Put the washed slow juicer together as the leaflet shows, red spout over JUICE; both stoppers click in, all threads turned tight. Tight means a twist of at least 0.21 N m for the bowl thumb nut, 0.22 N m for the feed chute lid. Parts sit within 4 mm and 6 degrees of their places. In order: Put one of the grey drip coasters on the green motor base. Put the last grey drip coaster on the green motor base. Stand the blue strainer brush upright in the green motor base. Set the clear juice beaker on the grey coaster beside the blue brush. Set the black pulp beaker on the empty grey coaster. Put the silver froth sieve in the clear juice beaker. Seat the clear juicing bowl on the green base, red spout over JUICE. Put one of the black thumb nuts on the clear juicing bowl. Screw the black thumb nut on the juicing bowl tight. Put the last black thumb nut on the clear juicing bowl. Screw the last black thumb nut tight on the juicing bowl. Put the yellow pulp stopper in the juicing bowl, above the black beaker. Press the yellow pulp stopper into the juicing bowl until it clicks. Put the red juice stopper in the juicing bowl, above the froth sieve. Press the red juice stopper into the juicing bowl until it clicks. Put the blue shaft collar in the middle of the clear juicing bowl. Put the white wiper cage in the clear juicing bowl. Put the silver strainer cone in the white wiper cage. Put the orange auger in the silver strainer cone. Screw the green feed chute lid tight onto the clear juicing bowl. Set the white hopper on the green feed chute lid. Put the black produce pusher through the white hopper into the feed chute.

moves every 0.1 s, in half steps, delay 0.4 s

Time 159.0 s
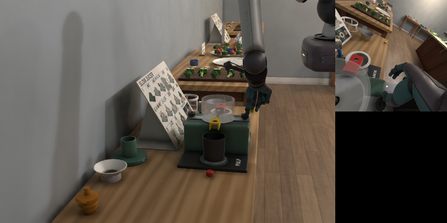C518 R574615602488599507552500586046t518521624i524582625m506582625r490540566l479539560e562480591

R463500473t506492500
Rt505499500
Rt504503500
hold
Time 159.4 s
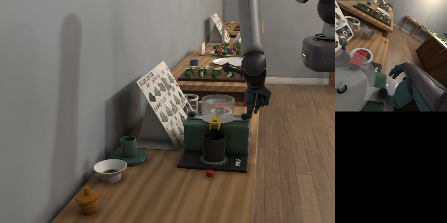C518 R571616597488599507551500586053t507514624i524582625m506582625r490540566l479539560e561480589

hold
R502502502
R508504504
R536502511
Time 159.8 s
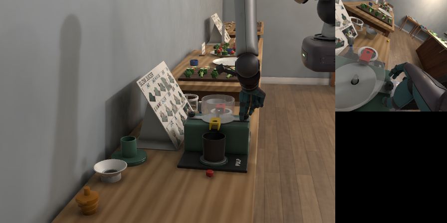C518 R566616594488599507551500586058t514510624i524582625m506582625r490540566l479539560e561481589

R565496520
R557494526
R527496527
R495498516
R478500507
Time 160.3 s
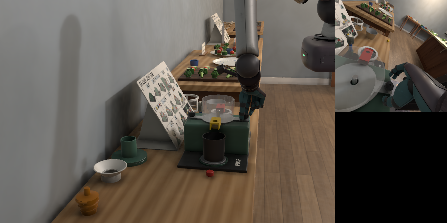C518 R567616594488599507551500586056t514511624i524582625m506582625r490540566l479539560e560481588

R470498505t502501500
R468500509t505501500
R473500521t507501500
R477500529t508503501
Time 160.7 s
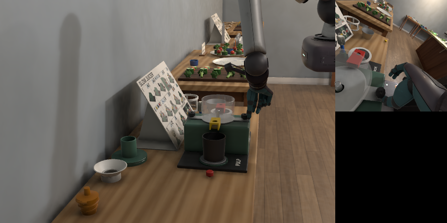C518 R573616598488599507551500586057t513511624i524582625m506582625r490540566l479539560e561480589

R479498523t508505501
R480498507t506507501
R491498476t503507500
R508500452t498502500
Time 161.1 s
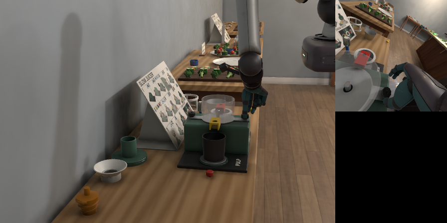C518 R568616598488599507551500586060t511508624i524582625m506582625r490540566l479539560e561480591

R545500461t496499500
R570500488
R560498514
R527498525
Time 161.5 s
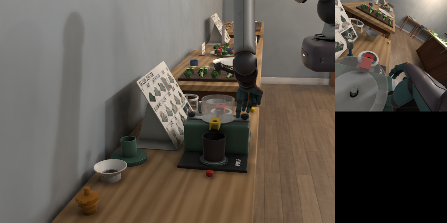C518 R565616600488599507551500586055t519512625i524582625m506582625r490540566l479539560e561480592

R495498518
R476500507
R470500505
R468500509t505500500
